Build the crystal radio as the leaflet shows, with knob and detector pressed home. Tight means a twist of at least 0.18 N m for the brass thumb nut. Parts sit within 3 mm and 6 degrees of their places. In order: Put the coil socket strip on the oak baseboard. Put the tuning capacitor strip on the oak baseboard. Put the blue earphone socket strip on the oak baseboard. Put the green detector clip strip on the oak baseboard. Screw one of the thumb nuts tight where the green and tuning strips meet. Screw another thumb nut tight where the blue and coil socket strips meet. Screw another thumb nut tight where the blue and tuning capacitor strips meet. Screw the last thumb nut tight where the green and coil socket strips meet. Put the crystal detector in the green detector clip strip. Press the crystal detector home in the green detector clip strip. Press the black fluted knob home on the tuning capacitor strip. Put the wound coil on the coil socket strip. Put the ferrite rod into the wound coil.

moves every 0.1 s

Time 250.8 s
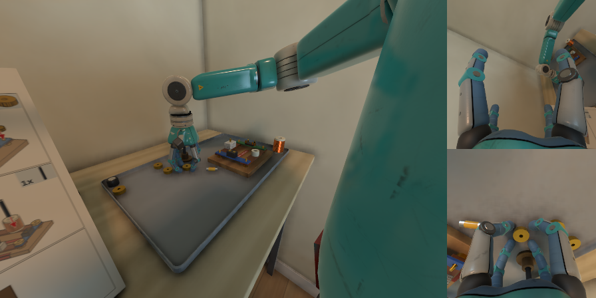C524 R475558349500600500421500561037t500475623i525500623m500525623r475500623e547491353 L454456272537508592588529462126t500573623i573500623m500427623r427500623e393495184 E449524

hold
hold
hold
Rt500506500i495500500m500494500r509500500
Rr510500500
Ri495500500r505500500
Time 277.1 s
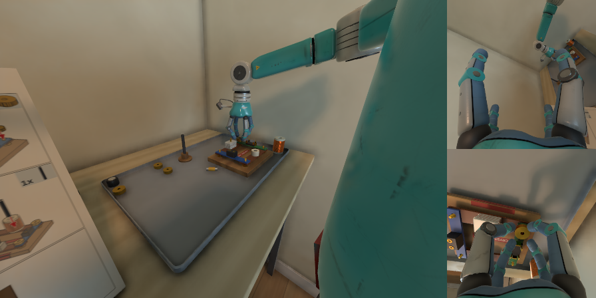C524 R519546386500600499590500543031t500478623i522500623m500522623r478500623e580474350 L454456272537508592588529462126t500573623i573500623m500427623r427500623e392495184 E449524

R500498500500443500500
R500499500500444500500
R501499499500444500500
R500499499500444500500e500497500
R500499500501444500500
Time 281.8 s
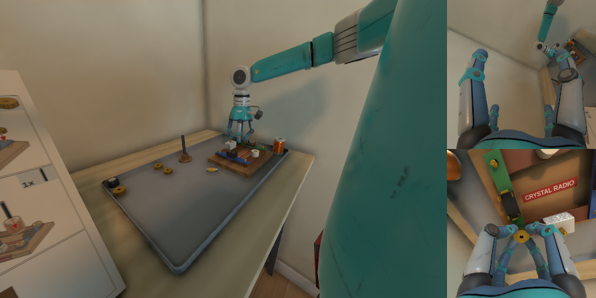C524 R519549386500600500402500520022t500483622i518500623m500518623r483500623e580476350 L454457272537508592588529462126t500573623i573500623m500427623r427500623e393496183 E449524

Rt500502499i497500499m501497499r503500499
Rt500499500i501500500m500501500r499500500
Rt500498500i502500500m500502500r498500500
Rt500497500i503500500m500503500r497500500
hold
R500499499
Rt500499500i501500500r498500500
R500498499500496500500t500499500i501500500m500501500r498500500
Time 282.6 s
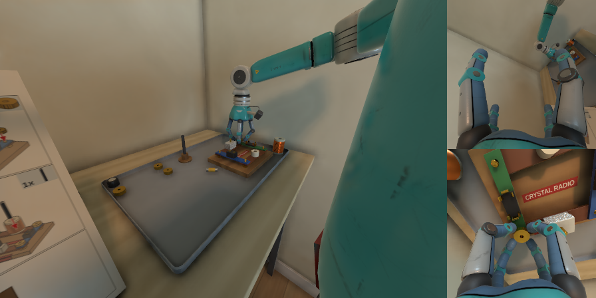C524 R519549386500600500402500520028t500479622i521500623m500521623r479500623e580476350 L454457272537508592588529462126t500573623i573500623m500427623r427500623e393496183 E449524

R501495500500476500500i501500500m500501500
R501492500500455500500t500499501i501500500
R501493499500445500500i501500500m500501500
R500496499500442500500
R500499499500442500500t500499500
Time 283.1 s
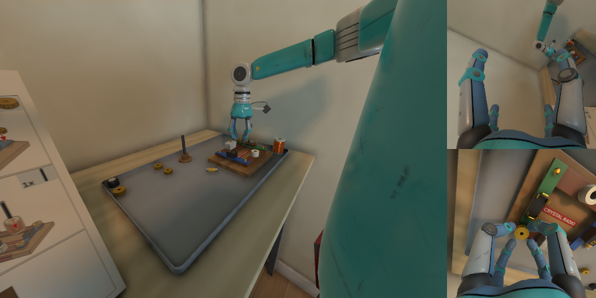C524 R519547386500600499422499438030t500478623i522500623m500522623r478500623e580475350 L454457272537508592588529462126t500573623i573500623m500427623r427500623e393496183 E449524

R501499500501443500500
R501499500501442500500
R501499499501442499500
R500499499501442499500
R500498500500443500500
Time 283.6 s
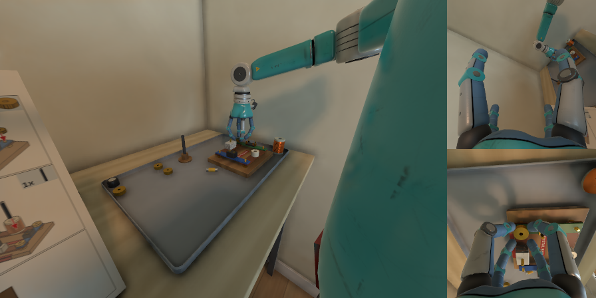C524 R519547386500600500517500401031t500477623i522500623m500522623r478500623e580475350 L454457272537508592588529462126t500573623i573500623m500427623r427500623e393496183 E449524

R500498500500442500500
R501499499501442500500e499496501
R501499499501442500500
R501498500501442500500
R501498500500443500500
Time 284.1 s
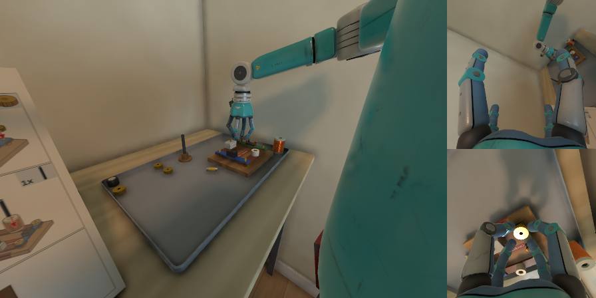C524 R519546386499600500595500468031t500477623i522500623m500522623r478500623e580474350 L454456272537508592588529462126t500573623i573500623m500427623r427500623e393495184 E449524

R501499499500442499500
R500499499501442500500
R500499500501442500500
R500498500501442500500
R500499500500442500500
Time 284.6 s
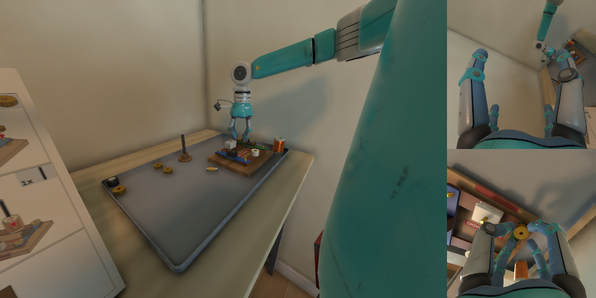C524 R519546386499600500573501568031t500477623i522500623m500522623r478500623e580474350 L454456272537508592588529462126t500573623i573500623m500427623r427500623e392495184 E449524

R501499499500442499500
R501499499501443499500
R500498499501443500500
R500499500500442500500
R501503500500441500500
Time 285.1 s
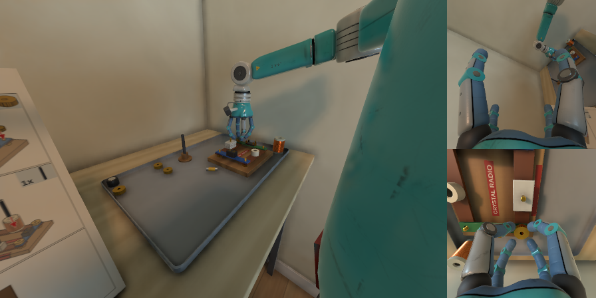C524 R519547386500600500476500597031t500477623i522500623m500522623r478500623e580475350 L454456272537508592588529462126t500573623i573500623m500427623r427500623e392495184 E449524

R501506500500447500500
R500504500501466500500
R500500500501487500500
hold
R501499499
Rt500504500i496500500m500496500r504500500
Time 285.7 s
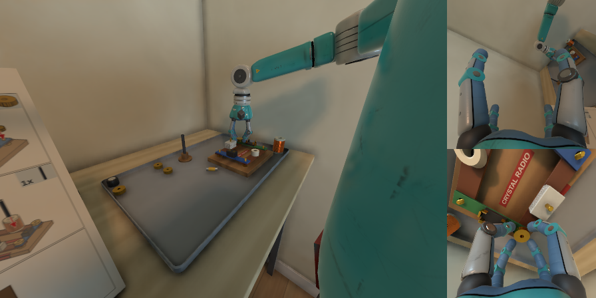C524 R519549386499600500439500579031t500478623i522500623m500522623r478500623e580476350 L454456272537508592588529462126t500573623i573500623m500427623r427500623e392495184 E449524

Rt500505500i495500500m500495500r505500500
Rm500495500r505500500
Rt500505500i495500500m500495500r505500500
Rt500503499i495500498m500495498r505500498
Rt500507496i488500494m500488494r511500494
Rt500511494i483500490m500482490r517500490
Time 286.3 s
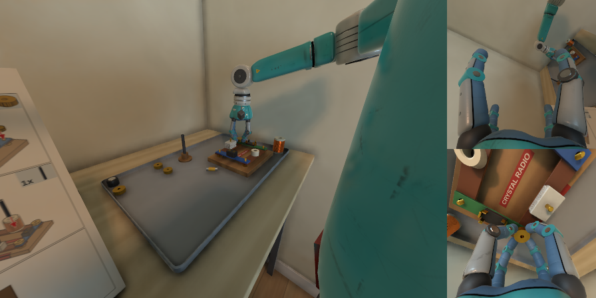C524 R519549386499600500439500579022t500483623i518500623m500518623r483500623e580476350 L454456272537508592588529462126t500573623i573500623m500427623r427500623e392495184 E449524

Rr516500491
R501498500500504500500t500510495i484500492r515500492
R501498500500523500500m500484492
R501499500500543500500
R501500500499551500500
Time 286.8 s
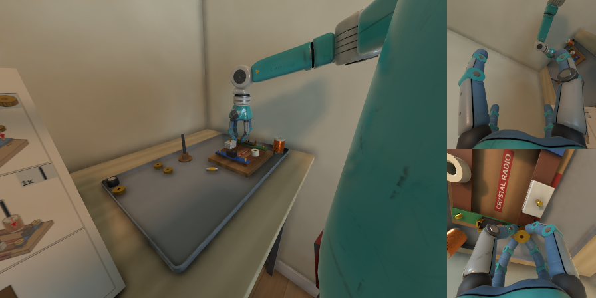C524 R519549386500600500467500595020t500483622i517500622m500517623r484500622e580476350 L454456272537508592588529462126t500573623i573500623m500427623r427500623e393495184 E449524

R501500500499553500500i483500491m500483491r516500492
R501501500500554500500t500511494e498498501
R501501500500555500500t500512493i481500489m500481489r518500490
R501501500500555500500t500514492i479500488m500479488r520500488
R501501500500554500500t500515492i478500488r521500488
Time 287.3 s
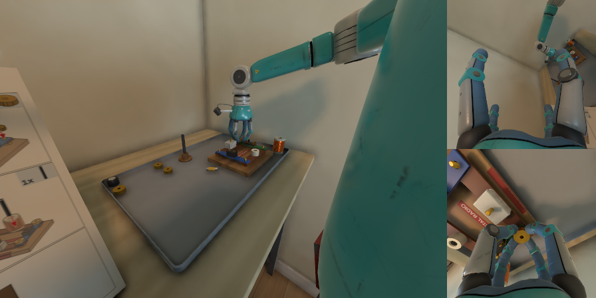C524 R519549386500600499562500579019t500483622i517500622m500516622r484500622e579476351 L454456272537508592588529462126t500573623i573500623m500427623r427500623e392495184 E449524

R501501500500554500500
R501501500500554501500
R501501500500555501500
R501501500500554500500
R501501500500554500500
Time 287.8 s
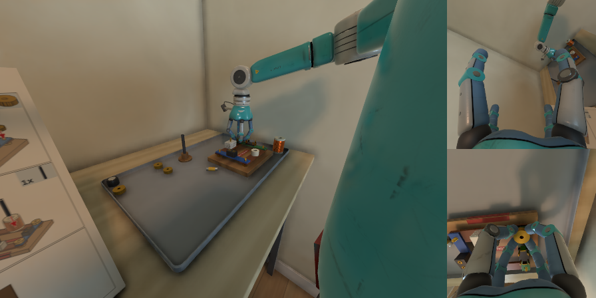C524 R519549386500600500600500490019t500484622i517500622m500517622r484500622e579476351 L454456272537508592588529462126t500573623i573500623m500427623r427500623e392495184 E449524

R501501500500554500500
R502501500500555500500
R501502500500554500500
R501501500500555501500
R501501500500553501500
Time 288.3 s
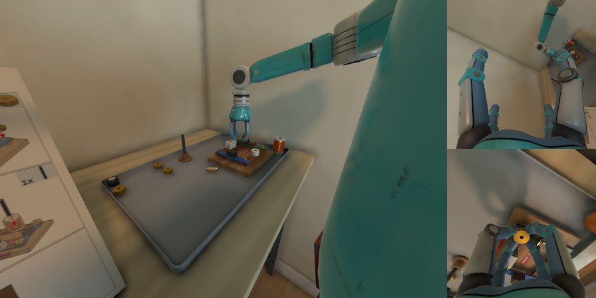C524 R519549386500600500545500411019t500484622i517500622m500517622r484500622e579476351 L454456272537508592588529462126t500573623i573500623m500427623r427500623e392495184 E449524

R502501500500547500500
R501501500500540500500e498497501
R501501500500537500500
R501501499500537500500
R501501499499537500500
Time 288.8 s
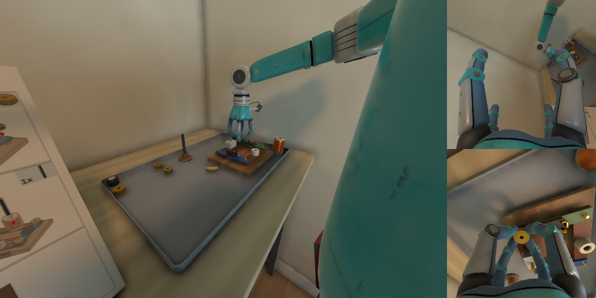C524 R519549386500600500470500405019t500484622i517500622m500517622r484500622e579475351 L454456272537508592588529462126t500573623i573500623m500427623r427500623e392495184 E449524

R501501500499536501500
R501501499500537501500
R501501499500535500500
R500501498500522500500i478499487m500476487
hold
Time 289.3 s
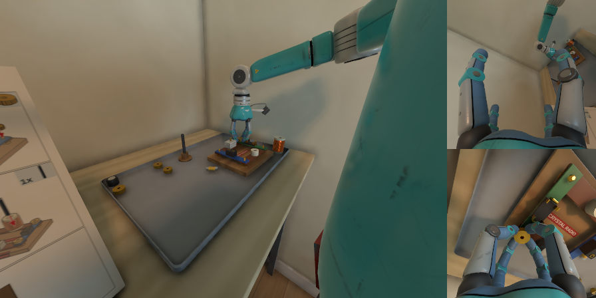C524 R519549386501600500423500437019t500485622i517500622m500517622r484500622e579475351 L454456272537508592588529462126t500573623i573500623m500427623r427500623e392495184 E449524

R500501499
hold
hold
R500501499500501500500t500515491i476500485m500476485r523500486
R500502499500510500500t500520487i470500479m500470479r529500480
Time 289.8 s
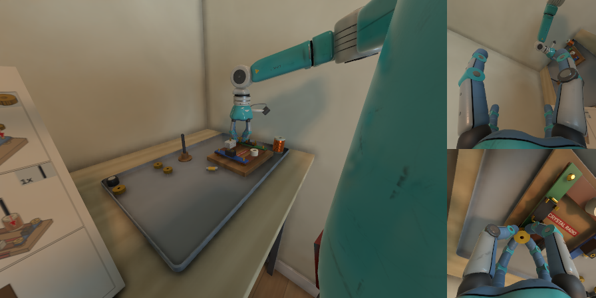C524 R519549386501600500421500438019t500484622i517500622m500517622r484500622e579475351 L454456272537508592588529462126t500573623i573500623m500427623r427500623e392495184 E449524

R500504499500520501500m500469478r529500479
R499504499500527501500
R499504499500528500500i470500478
R500504499500520500500
R500505499
